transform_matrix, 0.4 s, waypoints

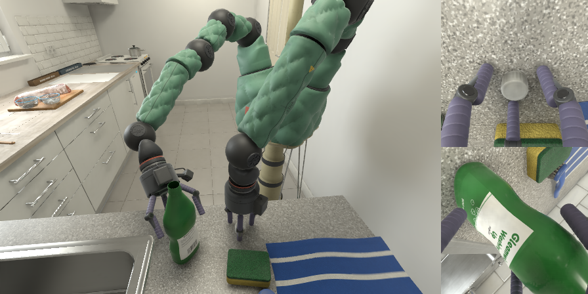R 737 132 992, 19 75 -64, -76 52 39, 102. L 599 204 915, 0 0 -100, -89 46 0, 55. Camera 906 411 1400, -63 -56 -53, -65 76 -3
right matrix: -0.619 -0.763 0.185 0.737 -0.414 0.517 0.749 0.132 -0.667 0.387 -0.636 0.992; gripper: 0.102
left matrix: -0.460 -0.888 -0.003 0.599 -0.888 0.460 -0.004 0.204 0.005 0.001 -1.000 0.915; gripper: 0.055

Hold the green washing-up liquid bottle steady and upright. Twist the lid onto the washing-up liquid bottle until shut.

right matrix: -0.620 -0.763 0.184 0.736 -0.415 0.518 0.748 0.132 -0.666 0.388 -0.637 0.992; gripper: 0.080
left matrix: -0.460 -0.888 -0.002 0.600 -0.888 0.460 -0.004 0.204 0.005 0.000 -1.000 0.916; gripper: 0.015
